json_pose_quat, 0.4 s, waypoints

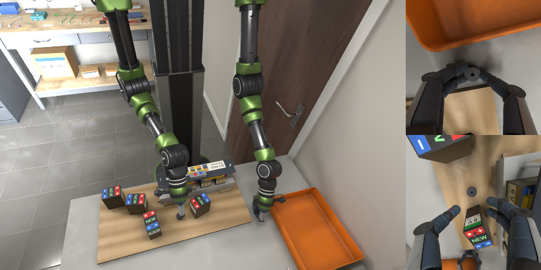R 496 -122 116, 0 0 -100, -100 6 0, 47, tips 0 -33 145, 12 32 147, -12 31 147. L 563 204 16, 0 0 -100, 95 -32 0, 18, tips 0 18 144, 12 -17 145, -12 -17 145. Base. Camera 852 -163 901, -65 21 -73, 27 96 4
{"right": {"position": [0.496, -0.122, 0.116], "rotation": [0.001, -0.687, 0.727, 0.000], "gripper": 0.047, "thumb": [0.000, -0.033, 0.145], "index": [0.012, 0.032, 0.147], "middle": [-0.012, 0.031, 0.147]}, "left": {"position": [0.563, 0.204, 0.016], "rotation": [0.000, -0.814, -0.581, 0.000], "gripper": 0.018, "thumb": [0.000, 0.018, 0.144], "index": [0.012, -0.017, 0.145], "middle": [-0.012, -0.017, 0.145]}, "base": [0.000, 0.000, 0.000]}

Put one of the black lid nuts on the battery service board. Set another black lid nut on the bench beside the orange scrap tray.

{"right": {"position": [0.441, -0.067, 0.209], "rotation": [-0.007, -0.702, 0.712, 0.007], "gripper": 0.048, "middle": [-0.012, 0.032, 0.146]}, "left": {"position": [0.562, 0.204, 0.015], "rotation": [0.000, -0.814, -0.581, 0.001], "gripper": 0.003, "thumb": [0.000, 0.001, 0.137], "index": [0.012, -0.003, 0.140], "middle": [-0.012, -0.002, 0.139]}}
